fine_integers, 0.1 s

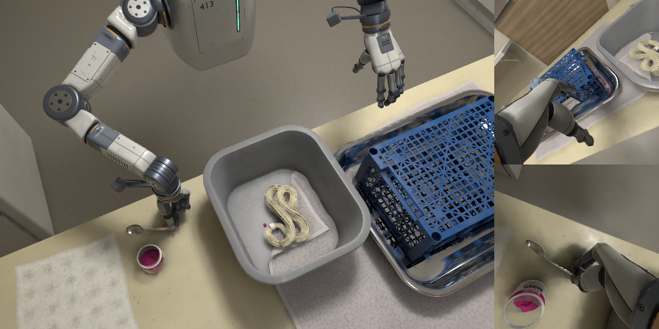R 435 -305 17, 57 -20 -80, -75 26 -61, 0, tips 14 40 124, 23 52 125, 5 51 125, -10 43 56, -22 42 51. L 401 262 241, 0 0 -100, -100 0 0, 96, tips 15 12 123, 21 -106 124, 4 -106 125, -13 -107 122, -28 -104 102. Camera 859 -278 997, -45 20 -87, 43 90 -1
43537,-30475,1654,-15447,21757,-7324,0,1391,3964,12360,2288,5244,12494,540,5133,12488,-987,4287,5587,-2186,4186,5054,40072,26191,24100,22210,-22216,-1,9600,1505,1199,12308,2110,-10567,12423,399,-10620,12530,-1255,-10691,12154,-2815,-10437,10222

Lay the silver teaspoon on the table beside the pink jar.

43539,-30478,1334,-15454,21750,-7318,0,1354,5019,11973,2249,4742,12306,600,4741,12311,-998,4309,5580,-2150,4187,5045,40067,26193,24118,22206,-22212,2,9600,1503,1196,12309,2112,-10565,12424,399,-10618,12530,-1256,-10691,12154,-2815,-10436,10223
